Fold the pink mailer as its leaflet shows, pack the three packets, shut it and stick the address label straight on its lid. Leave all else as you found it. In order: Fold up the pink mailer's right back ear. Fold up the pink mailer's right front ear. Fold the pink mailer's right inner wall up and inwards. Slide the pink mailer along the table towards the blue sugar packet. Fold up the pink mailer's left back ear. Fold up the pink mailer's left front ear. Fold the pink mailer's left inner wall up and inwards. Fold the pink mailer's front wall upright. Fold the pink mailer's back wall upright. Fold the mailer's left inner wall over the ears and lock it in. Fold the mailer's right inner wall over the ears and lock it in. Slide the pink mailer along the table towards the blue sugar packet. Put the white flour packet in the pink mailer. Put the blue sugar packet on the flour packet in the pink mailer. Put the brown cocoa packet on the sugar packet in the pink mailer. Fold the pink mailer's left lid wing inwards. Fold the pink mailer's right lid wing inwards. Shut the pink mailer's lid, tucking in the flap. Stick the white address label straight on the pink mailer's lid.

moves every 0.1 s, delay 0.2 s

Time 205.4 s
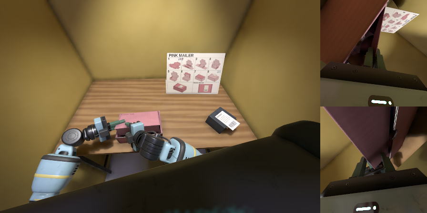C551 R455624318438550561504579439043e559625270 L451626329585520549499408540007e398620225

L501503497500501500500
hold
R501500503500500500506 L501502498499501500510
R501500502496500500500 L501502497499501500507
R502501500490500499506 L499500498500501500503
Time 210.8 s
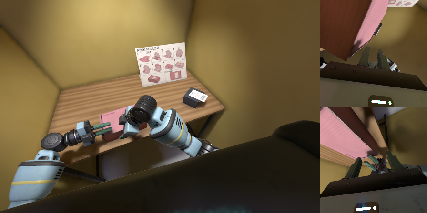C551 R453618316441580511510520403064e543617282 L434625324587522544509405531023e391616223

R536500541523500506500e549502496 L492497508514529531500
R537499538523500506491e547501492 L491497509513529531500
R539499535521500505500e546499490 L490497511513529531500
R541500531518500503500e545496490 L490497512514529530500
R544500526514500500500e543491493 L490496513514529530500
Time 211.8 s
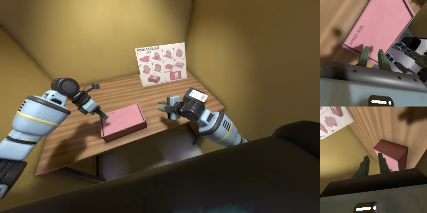C551 R498619352434550556507578438026e593614276 L424621336529596501569480431026e384586264

R551502514508501495500e539474490 L493494510508516517500
R551504514507500495500 L497499503503505506500
R551502514507500495500
R551502514507500495500
R551502514508500495500
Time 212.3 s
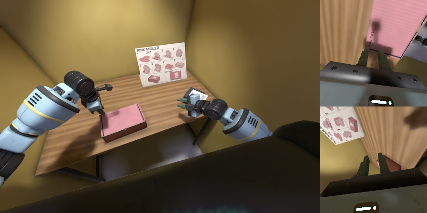C551 R526620359439548563515585450026e615600271 L420618342493598516539518410026e385580268

R551502514508500495500
R551503513507500495500
R548503513507500495500
R534502510505500497500
R520500506503500498500
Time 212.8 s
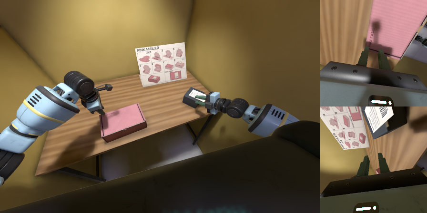C551 R554622366443544570523590462026e630580267 L420618342493598516540518410026e385580268

R512500503
R512501503501500499500
R511501504502500499500e501484506
R512501504502500499500e500482506
R514501503502501499500e501483506
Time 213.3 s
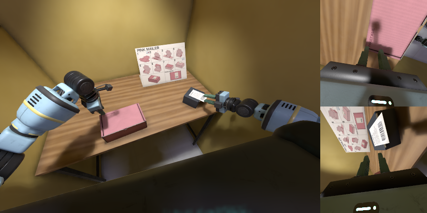C551 R567622369445542572527591468026e634567269 L420618342493598516540518410026e385580268

R514500503502500499500e500487504
R522501506503500498500
R535504509504500496500
R536502508504500496500
R519501503502500498500
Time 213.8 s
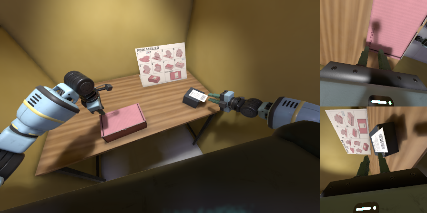C551 R575622372447540575529591472026e635560272 L420618342493598516540518410026e385580268

hold
hold
hold
hold
R496519507502500503500
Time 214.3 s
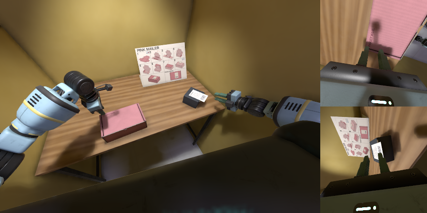C551 R585623374448539576533591476026e635558271 L420618342493598516540518410026e385580268

R490535513504500505500
R484532516504500504500
R482517516502500502500
R482507513
R485502510
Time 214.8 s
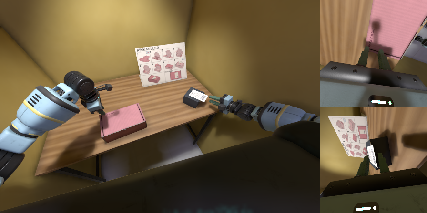C551 R580634379446533578528594480026e630568277 L420618342493598516540518410026e384580268

R491500506
hold
R500500500
R500500500500500500474
hold
hold
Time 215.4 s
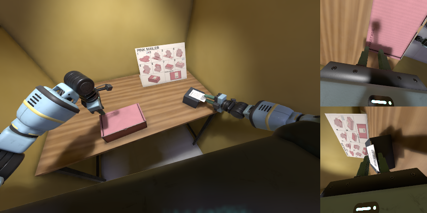C551 R574635383446533578528594480026e626572281 L420618342493598516540518410026e385580268

hold
hold
hold
hold
hold
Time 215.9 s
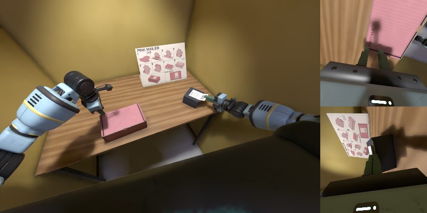C551 R574634383445531578527594481000e627572281 L420618342493598516540518410026e385580268

R501497499
R500488500
R500479500500500500500
R501475499
R500474498501500501500
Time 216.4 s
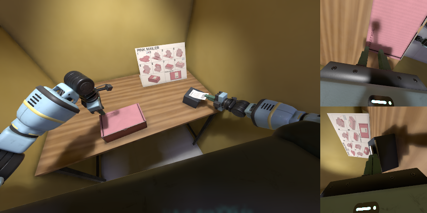C551 R574630383446532578527594480000e627570280 L420618342493598516540518410026e385580268

R498474498501500502500
R491478495502501503500
R484480493503502503500
R482489493502502502500
R484495494502502502500e499515493
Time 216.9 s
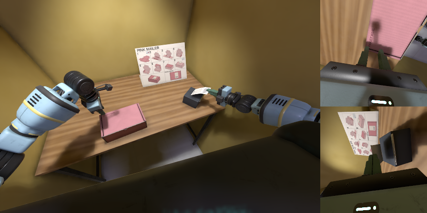C551 R572617381446528579524596482000e631565277 L420618342493598516540518410026e385580268

R485498494502502502500e498512496
R485497495502501502500e498506499
R485498495502501501500e498502502
R485499494502502501500
R477498491502503503500
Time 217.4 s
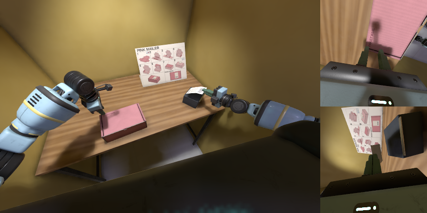C551 R563615379447523582520597485000e631571274 L420618342493598516540518410026e384580268

R465495487504504504500
R456495483504505504500
R453495482504506505500
R454495482505506505500
R454495482505505505500
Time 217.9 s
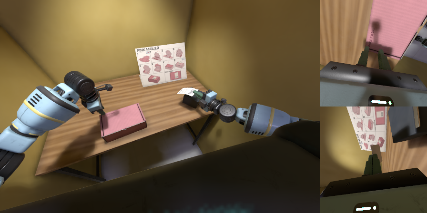C551 R545612372452515587513599490000e628574278 L420619342493598516540518410026e385580268

R454495482505505505500
R453494482505505505500
R454495482505506505500
R454495482505506505500e460534509
R454495482505505505500
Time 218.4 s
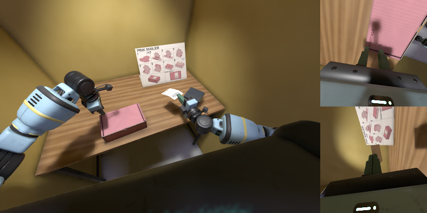C551 R520609362461503592503600498000e614591284 L420618342493598516540518410026e385580268

R454494483505505505500
R454495482505505505500
R454496482505505505500e447526499
R454498482504506505500e446521497
R454501482502506503500e445518495
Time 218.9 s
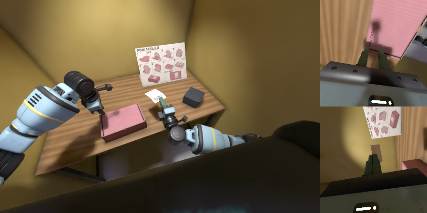C551 R494606353471491595494599508000e589609286 L420618342493598516540518410026e385580268

R455506482498505500500e447514492
R455512482492505496500e447511490
R455514483489505493500e445506489
R456517483487505492500e445503487
R456518483487505492500e444499485
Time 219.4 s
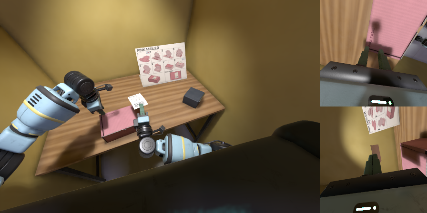C551 R469609343481495598495600504000e559618283 L420618342493598516540518410026e385580268

R456518483488505492500e444495483
R467513487491504495500e459493487
R486506494
hold
hold
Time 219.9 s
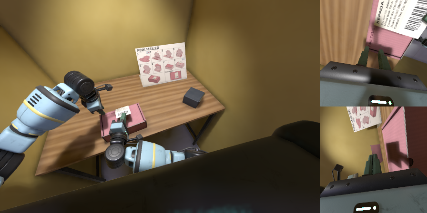C551 R448617335491516598507599485000e531617276 L420618342493598516540518410026e385580268

hold
hold
R501511501500499499500
R501522501
R501523500
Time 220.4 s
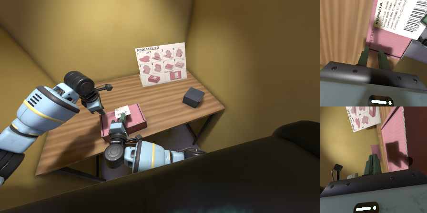C551 R448618335490516598506599485000e530617276 L420618342493598516540518410026e385580268

R501518499499499500500
R501515497497499499500
R502514497496500498500 L502501501499500500500
R501512497494500497500 L510504504498500500500
R501510498493500497500e499500500 L519508508497500499500
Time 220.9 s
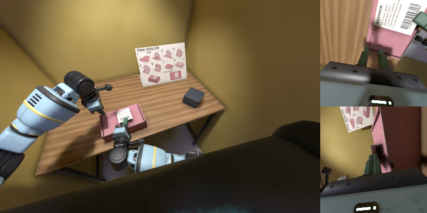C551 R449628335489519598509598482000e532619273 L420618342493598516540518410026e385580268

R500506499 L524509510497500498500
L525509510497500499500
L524510510497500499500
L524510510497500499500
L522510509497500498500
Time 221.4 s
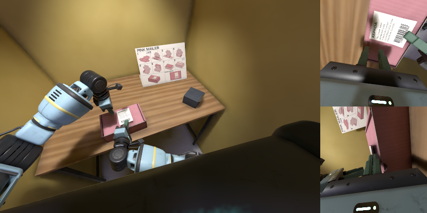C551 R449632334490526596512596475000e532619273 L431623347495599511540512409026e393581274

L520511508497500498500
L513518506495500497500
L508522503494500497500
L503520501496500498500
L501513500
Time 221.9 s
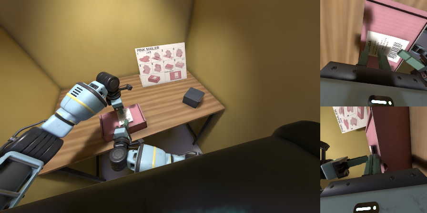C551 R449632334490526596511596475000e531619273 L441630351499600502541502409026e405582280

hold
hold
L500505500
hold
hold
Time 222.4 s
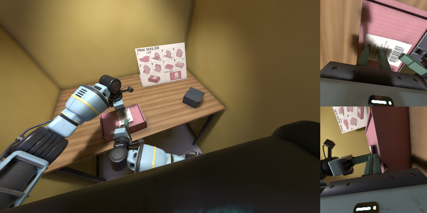C551 R449632334490526596512596475000e532619273 L441634351500600500541500409026e408583281

R500498500500500500510
R500496500500500500512
L500504500
R502500498
R505498491
